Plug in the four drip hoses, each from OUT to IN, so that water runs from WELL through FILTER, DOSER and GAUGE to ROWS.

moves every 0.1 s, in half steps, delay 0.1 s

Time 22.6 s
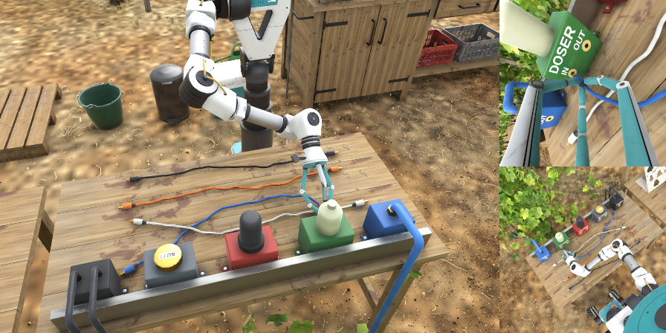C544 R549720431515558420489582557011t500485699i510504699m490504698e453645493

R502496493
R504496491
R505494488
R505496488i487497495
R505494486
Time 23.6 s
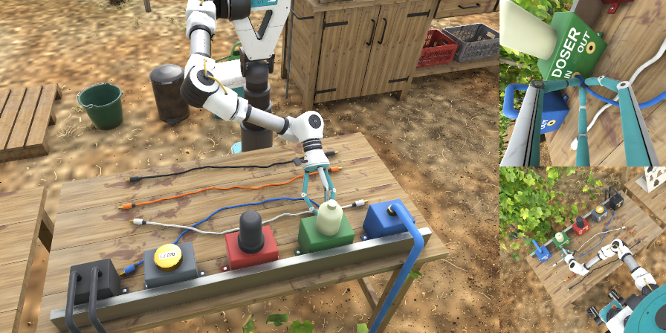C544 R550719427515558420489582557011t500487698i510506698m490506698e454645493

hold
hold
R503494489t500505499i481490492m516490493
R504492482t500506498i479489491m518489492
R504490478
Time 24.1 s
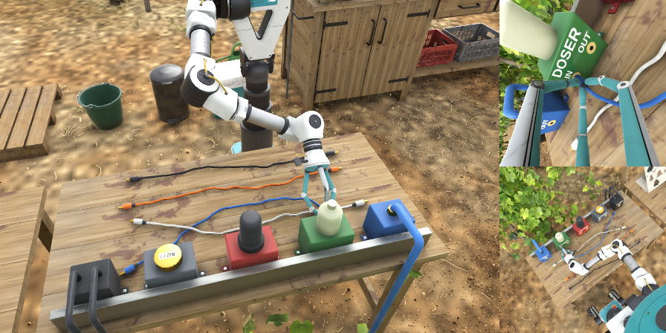C544 R550719427515558420489581557011t500488698i510506698m491506698e454645493

R505488474i481490492m517490493
R506486469t500504499
R506486467t500507497i483489493m516489494
R505488472
R504488476
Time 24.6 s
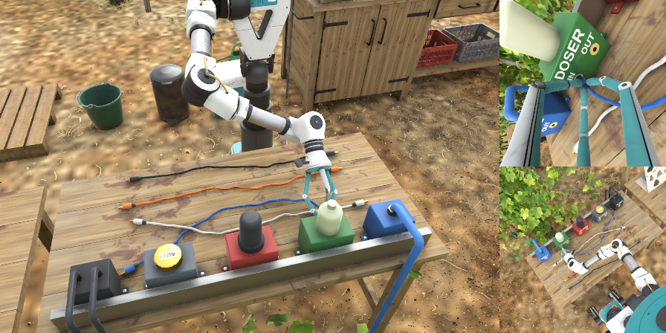C544 R550718425515559421489581558011t500492696i511509699m492509698e455644493

Ri482486493
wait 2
R502492483t500502500i483486494m514486495
R499494490i483487494m513487495
R499496496t500501500i484487494m512487495
R496498501
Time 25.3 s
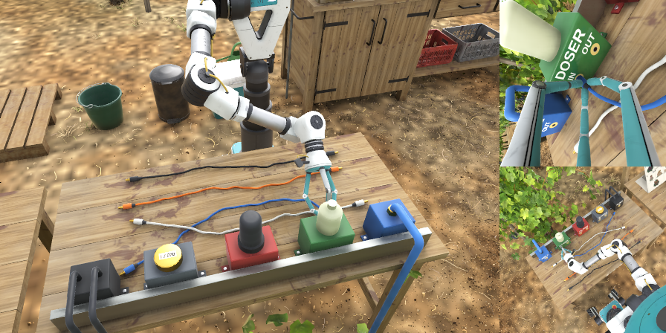C544 R551718425515559421489581558011t500493696i511510699m492510698e455644493

R495500505i485489494m512489495
R496500509i486491495
R496500509t500504499m513492496
Ri487493496
Ri488494496
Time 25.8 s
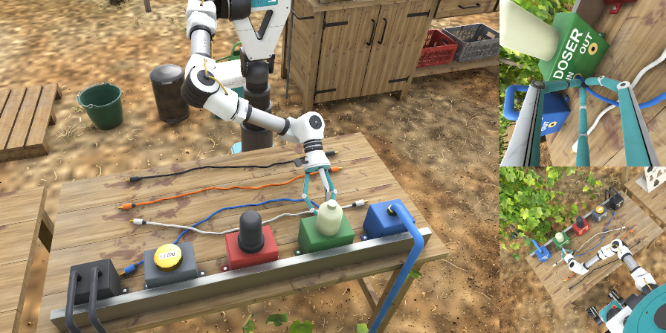C544 R550719426515558420489582557010t500490697i510506699m490506699e454645493

hold
hold
Rt500503499i494497498m507497498
Rt500501500i500501500m501500500
Rt500499500i501501500m499500500
Rt500498500i501501500m499501500
Ri501501500
hold
Ri501500500m501500499
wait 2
R486480510
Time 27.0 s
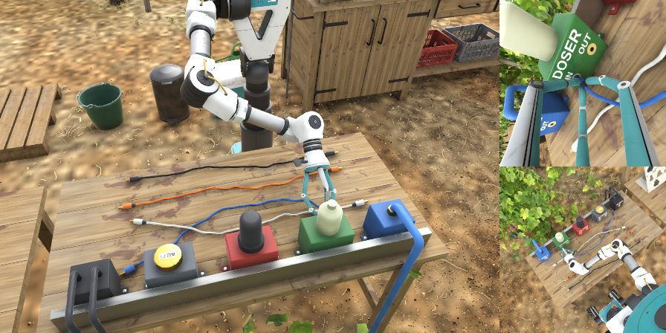C544 R550719426515558420489582557015t500487697i512507700m488507699e454645493

R465464516t500499500i501501500m500501500e459472492
R429452513
R395452503t500501500m503500499
R373462491t500501500i502501500m501501499
R365470482t500497501i503502500m497501500
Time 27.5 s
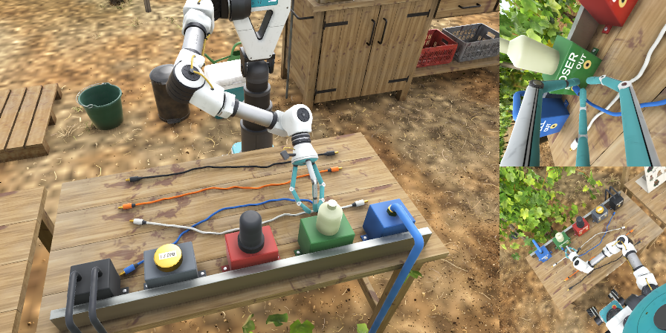C544 R537712428515558420489582557016t500487697i513508700m487508699e444640492

R363476477500506500500t500495502e382470521
R362482473500512500500t500495502i502501500m497501501e395472524
R366486470502518501500t500497501
R367490467502522501500t500498500
R366494465504526501500
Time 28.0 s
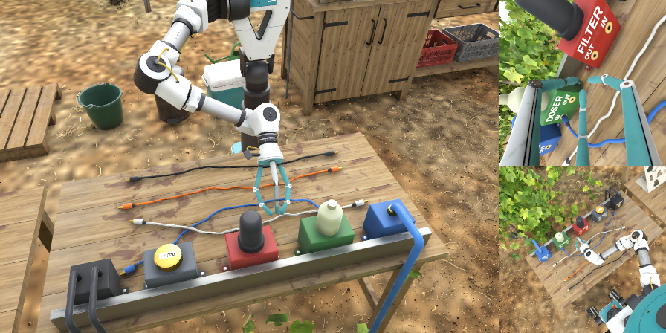C544 R508708422509558419493581558025t500482699i517510700m483510700e420634496

R366496464504530501500t500498500i501501500m499500500
R368498463504532501500
R369500461502534501500t500498500i502501500m498501500e452488523
R369502461502534499500i501500500e458488522
R369502459504534499500
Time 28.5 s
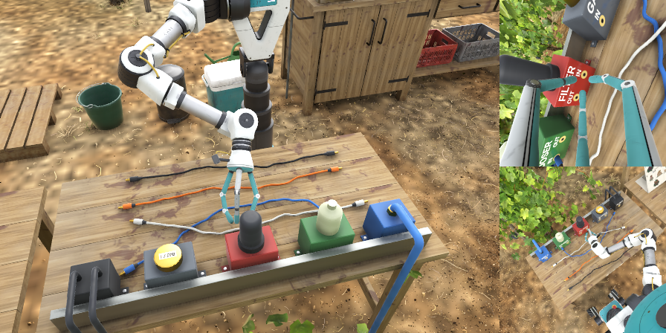C544 R480709414492560421505580560029t500479699i518511700m482510700e407632501

R369504459504536499500
R368506457504536499500
R370510456504538499500
R370512454504538499500
R372514456504540499500e500502500
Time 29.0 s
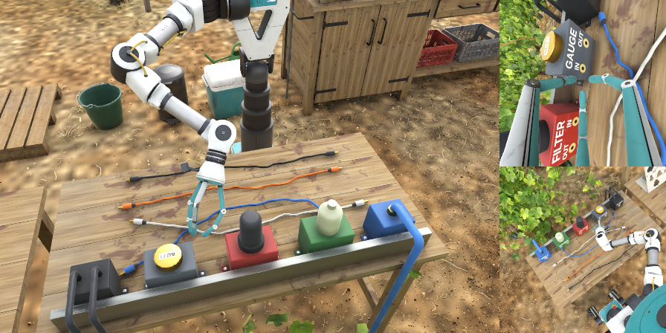C544 R451711405473563427522578559030t500479699i518510700m481511700e400631505

R372520456504540499500e505502497
R374524453504542499500
R378528454505542497500
R394530458503540497500
R415530467503534497500
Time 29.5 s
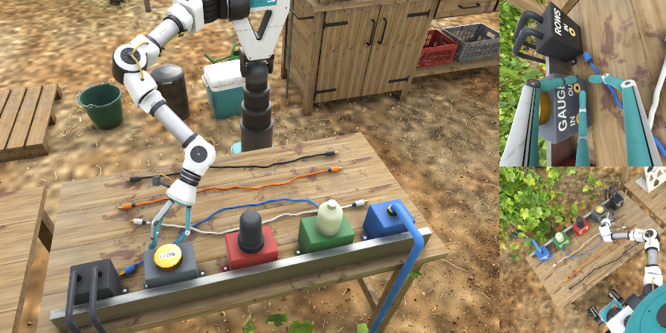C544 R423716395455566440540575553030t500479699i518510700m481511700e402632504

R440528477
R463524485500512500500
R480516495
hold
hold
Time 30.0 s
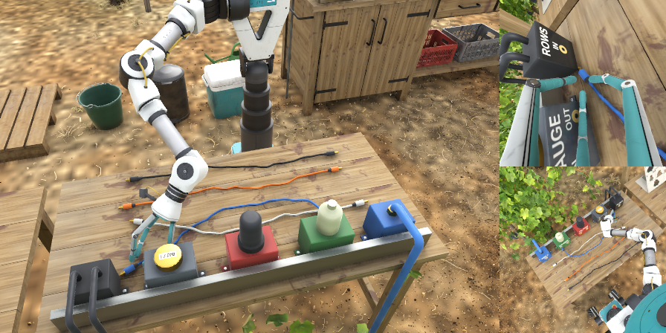C544 R412722391448567447547574548030t500479699i518510700m481511700e407636502

hold
R501496502
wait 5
R502494501
hold
hold
hold
R490510503500488500500t500502500i497499499m503498499
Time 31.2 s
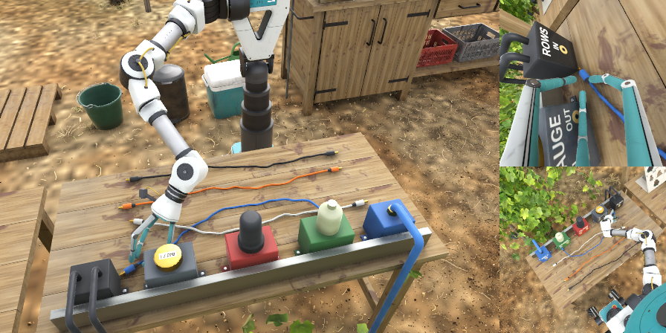C544 R412722391448567447547574548030t500479699i518510700m481511700e407636502

R482524501500476500500i495498498m505497498
R477534500500478500500t500507498i491495497m510495497
R483532498t500501500i501500500m500500501
R493522498t500503500i497498500m503498500
R500514500500498500500t500498501i504502502m496502501
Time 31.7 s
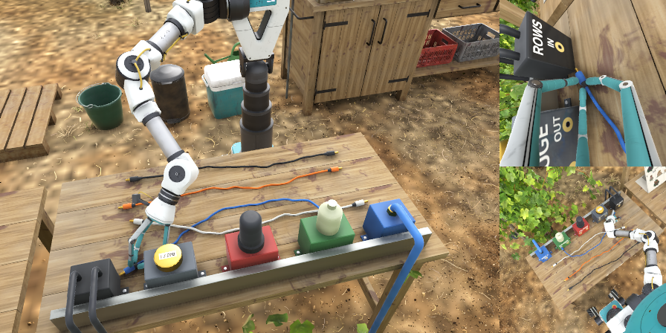C544 R409728390454567442541574553019t500483699i513508698m487508699e403638505

Rm497502501
Ri504504502m496504502
R501504502m496505502
Rt500502500i501502502m499503502
Rt500504500i498501501m502501501
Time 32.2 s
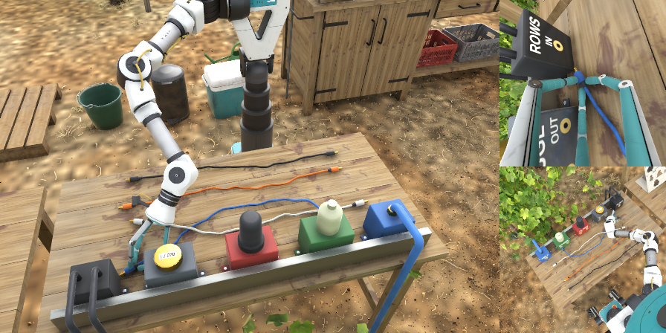C544 R409728390454567441541574553018t500482699i513506698m487505698e403638505

Rt500504500i498500501m503500501
Rt500499500i496500501m503500501
Ri501503501m504500501
Rt500505499i497501499m503500499
Rt500510497i492499497m508498497
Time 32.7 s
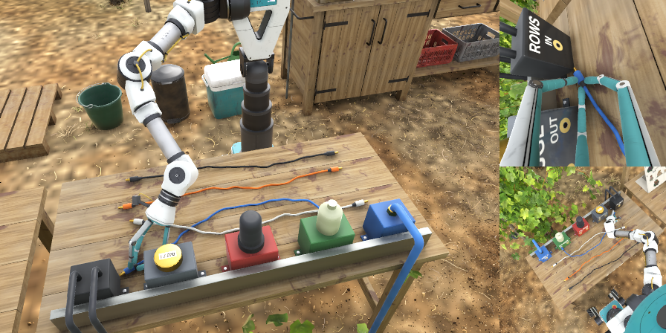C544 R409729390454567441541574553015t500482700i512504699m490503699e403639505

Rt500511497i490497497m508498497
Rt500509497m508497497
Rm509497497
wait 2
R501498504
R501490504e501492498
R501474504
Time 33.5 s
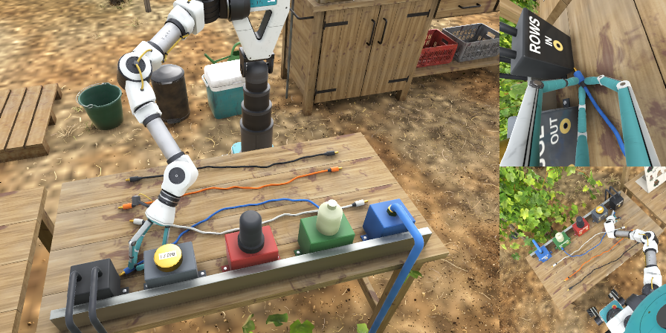C544 R409729390454567441541575553012t500485699i511504698m491504699e403639505

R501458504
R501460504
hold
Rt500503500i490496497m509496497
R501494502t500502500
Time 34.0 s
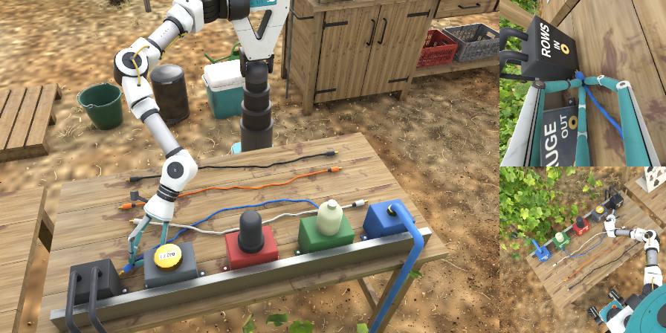C544 R409723390454567441541574553006t500492696i510504699m491503699e402635505

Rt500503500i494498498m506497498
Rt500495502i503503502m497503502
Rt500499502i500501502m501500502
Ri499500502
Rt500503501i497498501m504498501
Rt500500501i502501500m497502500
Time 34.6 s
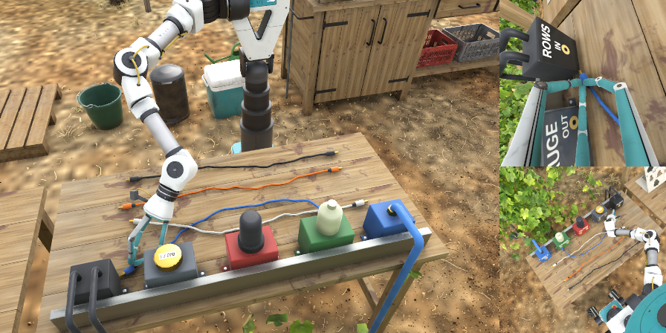C544 R409723390454567442541574553002t500491699i506503700m495502700e402635505

Rt500493500i507505499m492505499
Rt500488499i512507499m488508499
Rt500489500i510506500m490506500
hold
hold
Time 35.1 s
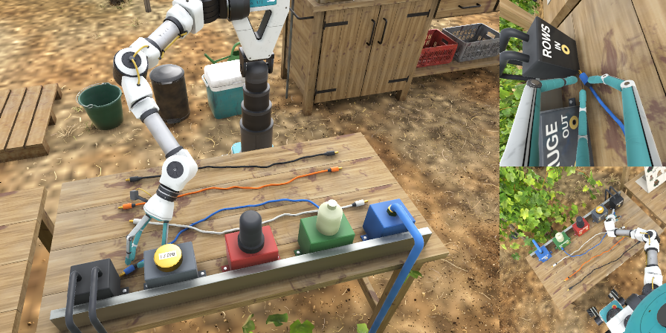C544 R409723390454567441541574553028t500479699i517510699m483510700e402635505

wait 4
R499496502
hold
hold
hold
R501492504
R501490504
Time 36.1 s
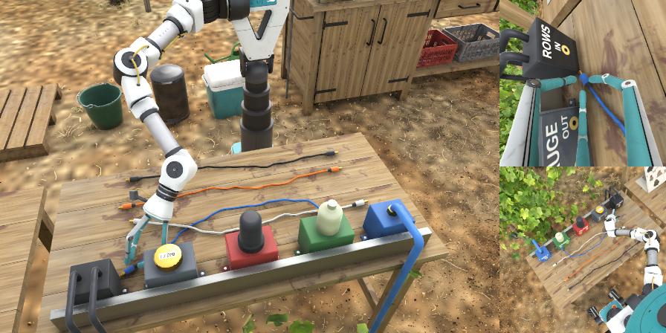C544 R409723390454567441541574553029t500479700i518510699m482510700e401635505

hold
R502492501
hold
hold
hold
R505498505500496500500
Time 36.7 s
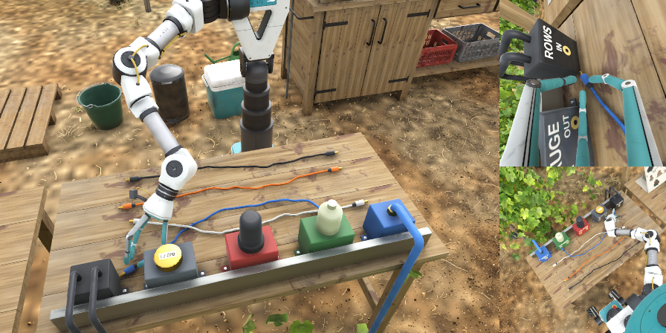C544 R409722390454567442541574553029t500479700i518510699m482510700e401634505

R508502508500494500500t500503500i498499500m502499500
R506514507500492500500t500504499i496498499m505497499
R501524504498492501500t500508498i490495497m510494497
R498528499t500501500i499499500m501499500
R495528497i502501501m497502501
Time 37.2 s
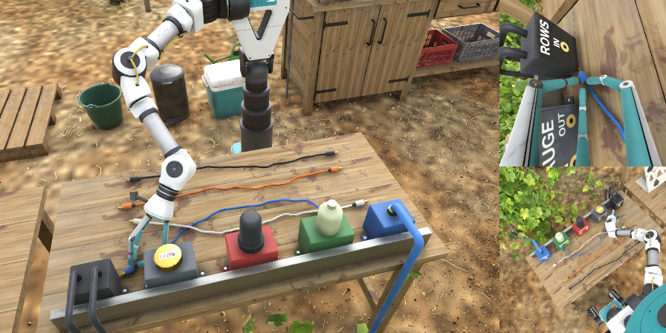C544 R410725390457567439539574554014t500485698i511507698m489506698e400635506

R498520499500498500500i504502502
R498514501
R499508502
Ri501503501m498502501
Rm498503501
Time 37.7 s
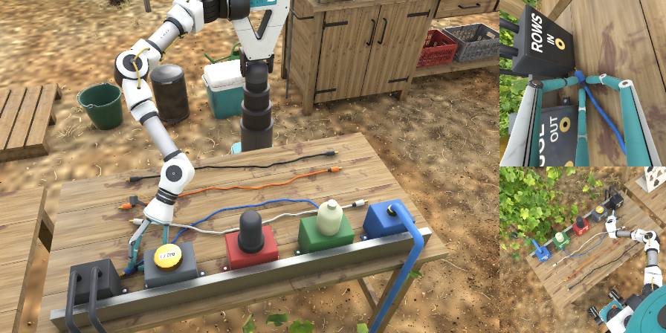C544 R409728390458567439538575555020t500482699i514506699m486506698e401638506

Ri502505501m498504501
Rt500505500i497501501m503501501
hold
Rt500501500i496500501m503500501
Rt500499500i501503501m504500501
Rm504499500
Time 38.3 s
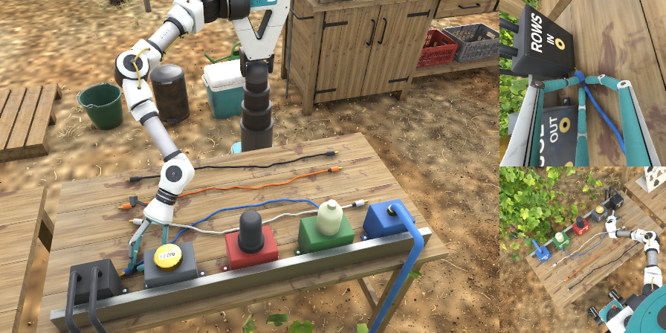C544 R409728389458567439538575555015t500484700i513505699m488505699e401638506

Rm505499500
Rt500502499i499503500m501501500
Rt500506498i493500498m505499498
Rt500510497i488497497m510496496
hold
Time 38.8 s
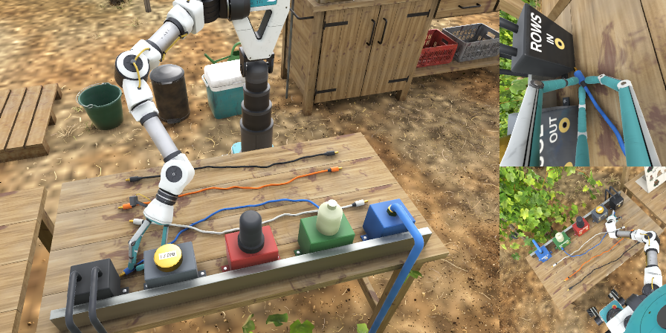C544 R409729389458567439538575555013t500484699i513504698m491504699e401638506

Ri489496497
Rt500508498i490496497
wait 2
R501498502
R501492502
R501474502
R501458504
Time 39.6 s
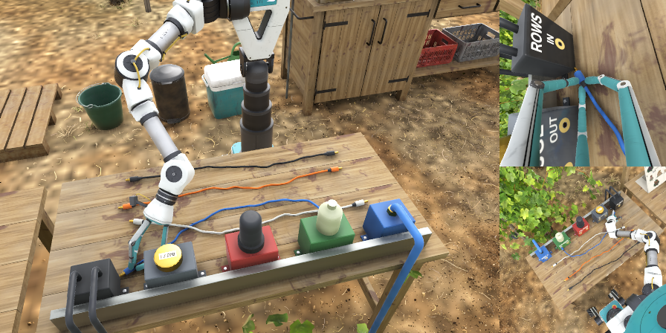C544 R409728389458567439538575555012t500485699i512505699m492503699e401638506

R501460504t500503499i492496497m507497497
hold
R501488502i492495496
Ri492495497m507498498
hold
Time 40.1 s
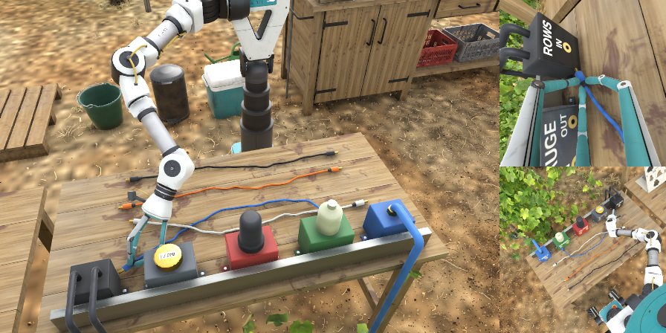C544 R409723389458567439538574555011t500487699i512505699m492504699e399635507

hold
R502486524500496500500
R509478549498490501500
R528470575498478501500i490495496m508497497
R554468591498468501500e428474555
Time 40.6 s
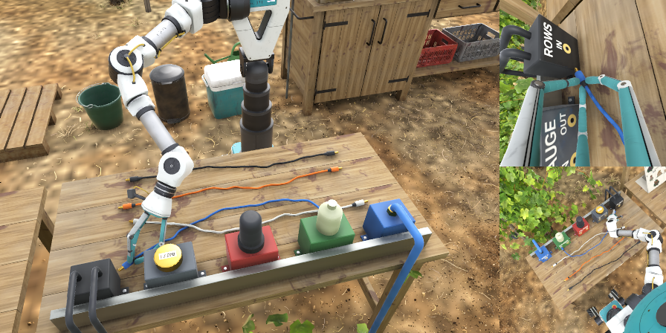C544 R409722392459567438537574556011t500487699i513505699m492504699e396634509

R577470593498462501500e435476553
R593474591496458501500e446482548
R603480582496458501500
R609484574496458501500
R613488567498458501500i489494496m510497496
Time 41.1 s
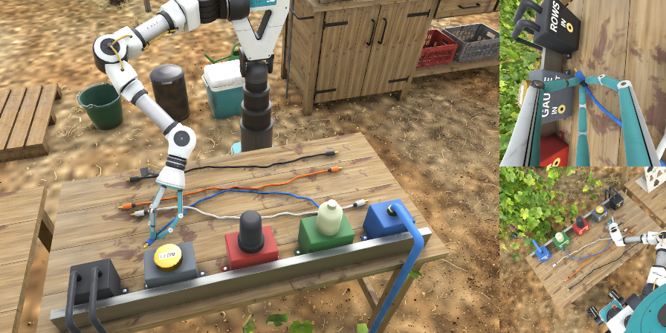C544 R425717409476565428521576561011t500487699i512505699m492504699e384630519

R616490562498458501500t500504499
R619492557498458501500i488495496
R622494552496460501500m508496497e505504495
R622496546496460499500m508495497e511504489
R624498539496458499500i487495495
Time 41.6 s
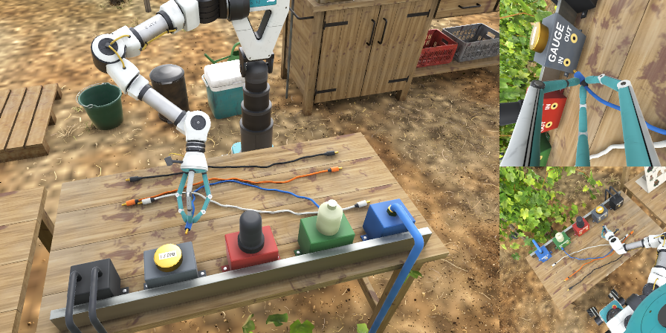C544 R450715421497563423502577563011t500487699i513504699m493505698e382631520

R624500531498458499500i486495495m508496497
R627502524498456499500
R627506511498456499500
R622510498498458499500
R605512482498464499500
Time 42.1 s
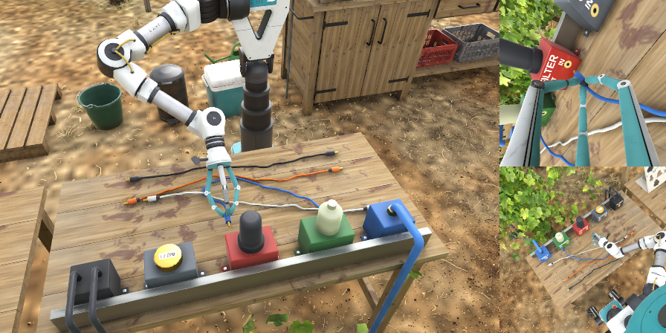C544 R477716427521562424484579559011t500487699i513504699m493504698e387633516

R583512469498472499500
R555512467
R532508471
R515504479i486496495
hold
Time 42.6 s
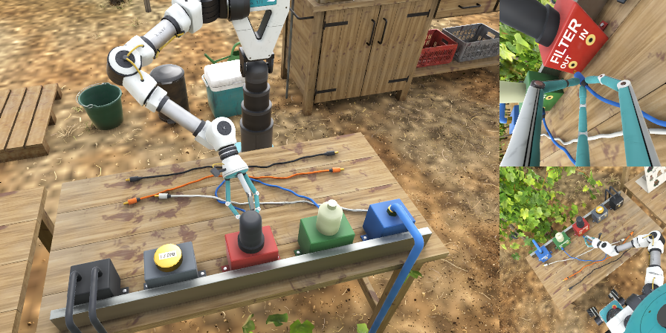C544 R494719422535560428474580554011t500487699i513504699m493504698e396636509

hold
R501496502
Re499494498
hold
hold
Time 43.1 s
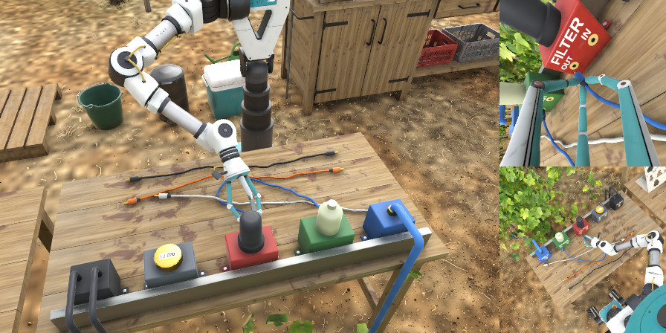C544 R495719420535560428474580554011t500487699i513505699m493504698e397636509

hold
hold
R504498499501508502500
R509498494501516502500
R512498491501522502500
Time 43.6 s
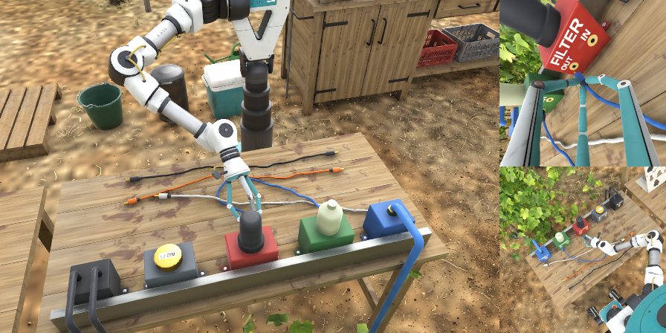C544 R495719420533560428475580555011t500487699i513505699m493504698e397635508

R514498492501524502500
hold
R506498498500510500500
hold
hold
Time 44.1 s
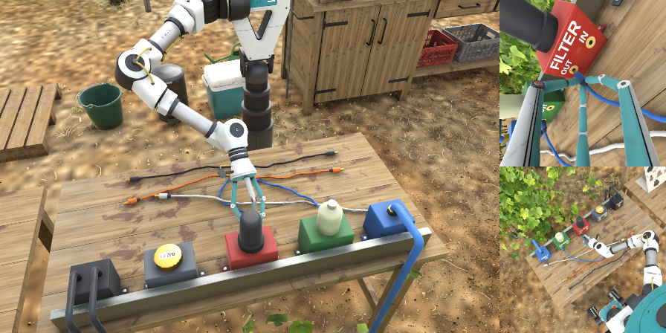C544 R496719418524561424481579558011t500487699i513505699m493504698e403636505

Rt501505499i486496495m507495498
hold
R501496504
Rt501504499i485495495m508495497
hold
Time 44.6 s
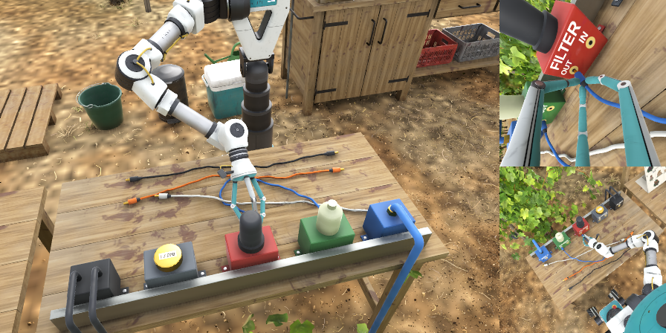C544 R496719418524561424481579558011t500487699i513505699m493504699e403636505

hold
R500496500500496500500
R499496498502494501500
R501496496502494501500i487495495m509496497
R502496493
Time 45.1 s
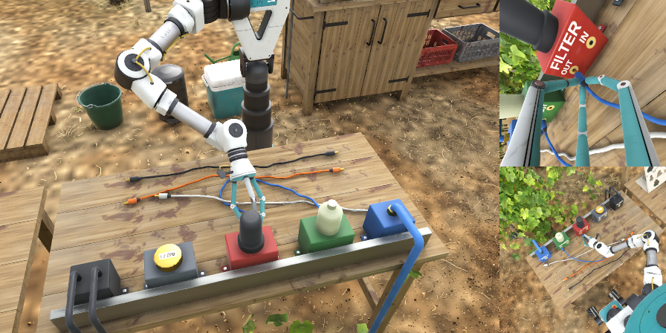C544 R496719418525561425480579558011t500487699i512505699m492504699e402636505

R504496491
R503494489
R505494488
R505494488
R507494486
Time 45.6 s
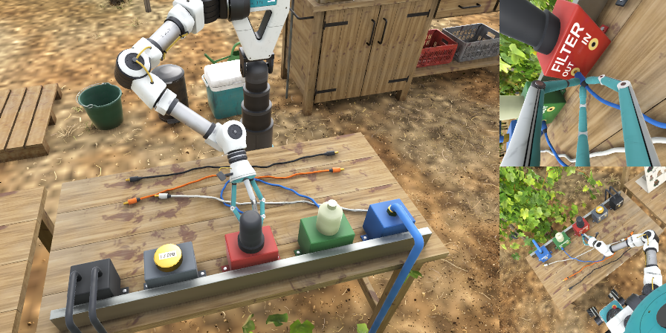C544 R496719416526562426479578559011t500488699i513506699m493505699e403635504

R506492484
hold
R503494489t501501500m510496496
hold
hold
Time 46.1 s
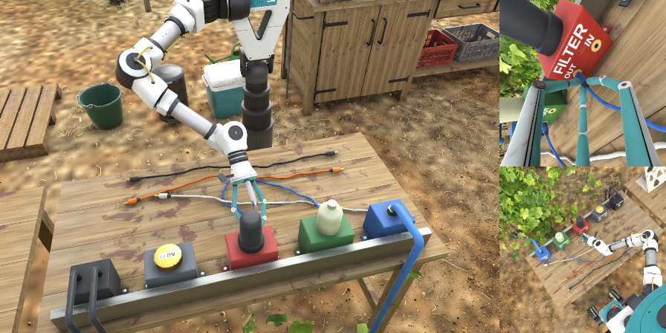C544 R497719414526562426479578559010t500489698i512508699m492505699e404635504

hold
R504494491t501505499i480486491m516493494
R505492486t501506498i479485490m518492493
R506490482t501506498i481487491m518492492
R504490478t501505498
R506490476m517493493
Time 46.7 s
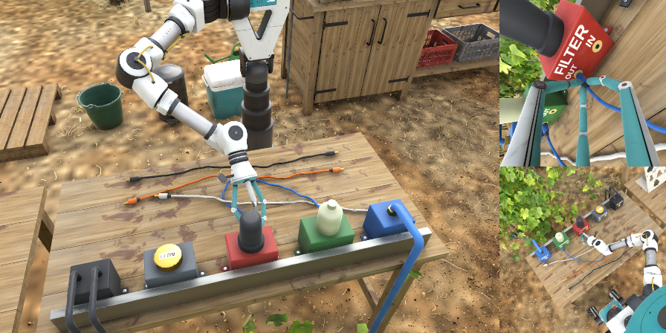C544 R497718414526563426479578559010t500491698i512509699m493506699e405635503

R507488473t501503499i481485491
R507488471t500507498i483487494m516488493
R508488469
R507488473t500505498
hold
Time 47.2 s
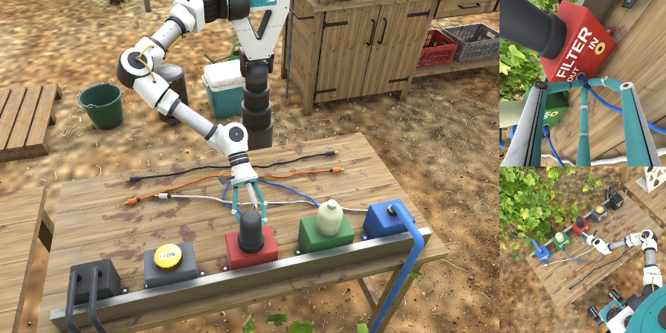C544 R498718412526563427479577560010t500495696i512513699m492509699e406634502

hold
hold
R504492484t500502499m515486493
R502494491i484484494m515486494
R501496498t500501499i485485494m514487494
R501498502
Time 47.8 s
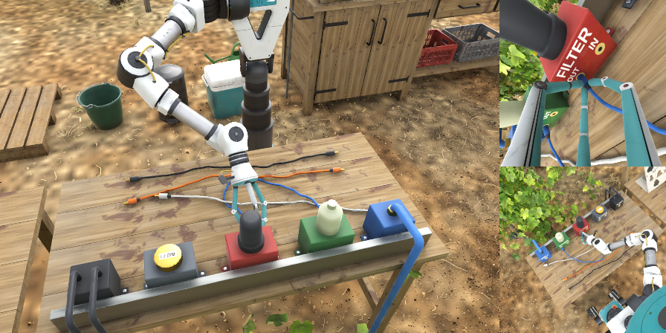C544 R497718412526563427479577560010t500495696i512512699m492509699e406634502

R500498506i486487495
R499500511i486489495m513491495
Rt500504499i486491495m513493495
hold
R500496506
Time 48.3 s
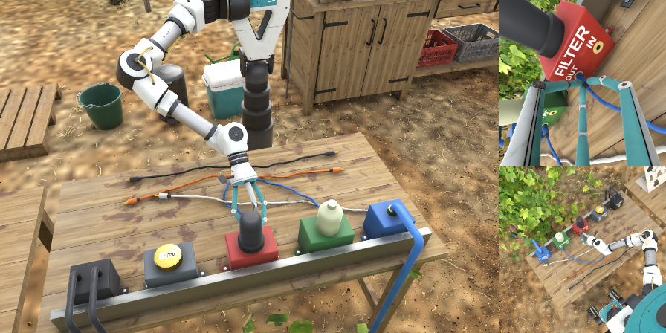C544 R497719413526562426479578559009t500492697i512508699m492504699e405635503

Rm512495496
hold
Ri485493495m512497496
hold
Rt500504499
Rt500502499i493497497m506499498
Rt500500499i500500499m501500500
Rt500499500i501501500m499501500
R501498502t500498500i501501500m499501500
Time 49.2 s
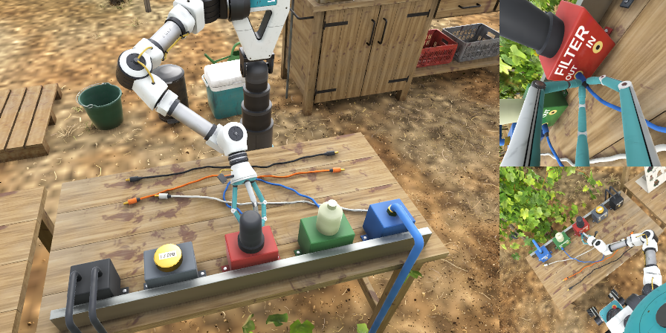C544 R497718413526562426479579558010t500491696i514508699m491503699e404635503

Rt500498500i501501500m498501499
Ri501501500m499501500
hold
Ri499500500
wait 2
R506480515498496499500
R514466529493490498500t500499501i501500500m499501500
R532456541486480493500t500500501
R554458546479472491500i501500500
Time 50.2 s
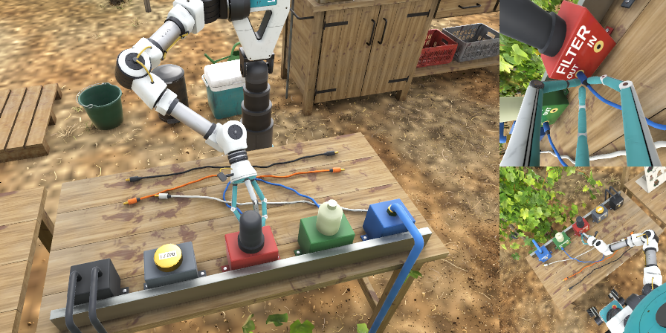C544 R498717415528561426479579557014t500489697i515509700m490505699e403635504

R572466545476468488500t500498500m497502500
R588474541474466486500t500495501i501501500m495503500e497542513
R600482539475464484500t500494502i501501500m496503500e511550510
R609490537477462485500t500495502i502501500m497503501
R615494535482460486500t500497501m498502500
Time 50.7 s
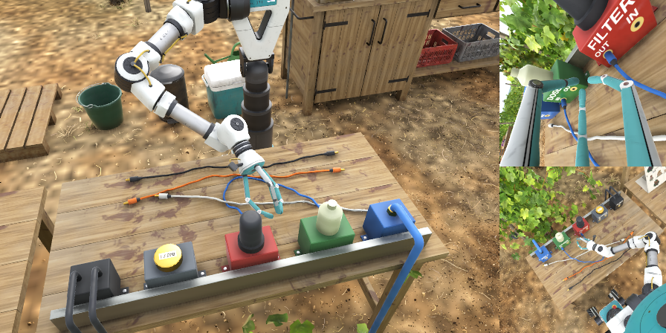C544 R513709423548546425475589539022t500484698i516509700m485508699e401641507

R620498532487460489500t500497500
R623500527492462492500m499501500
R627502524497462497500t500498500i501501500m499501500
R628504523501462502500
R628506522506462507500
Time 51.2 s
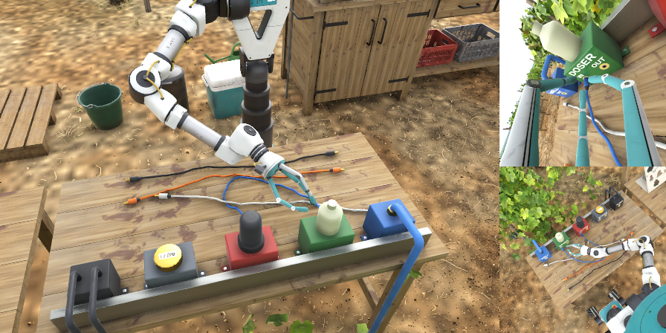C544 R539708430570535438473594523028t500479699i518510700m483510699e411651505

R630508521510462514500
R629510519512464520500
R626512516513466525500
R620516513514466529500
R613518511513468532500
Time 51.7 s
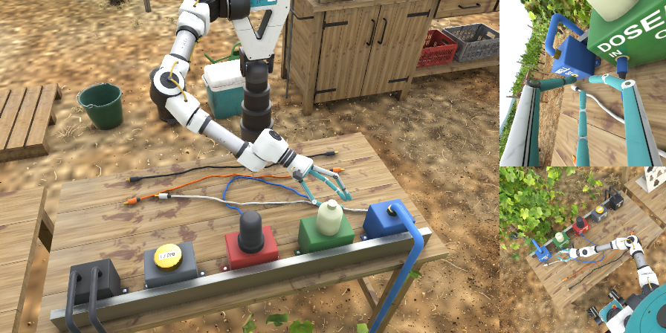C544 R567712435580546461459589520030t500479699i518511700m482511699e432646496

R606522509511468532500
R593526508508474529500
R576528506506480523500
R553526506504488515500
R535524505
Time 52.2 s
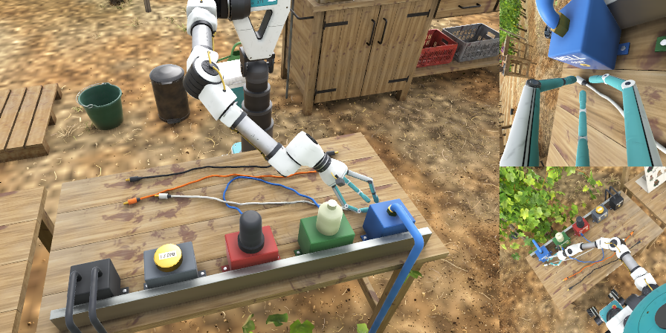C544 R587719438575564481438577516030t500479699i518511700m482511699e460636491

R518516504
hold
hold
R503498503
hold
hold
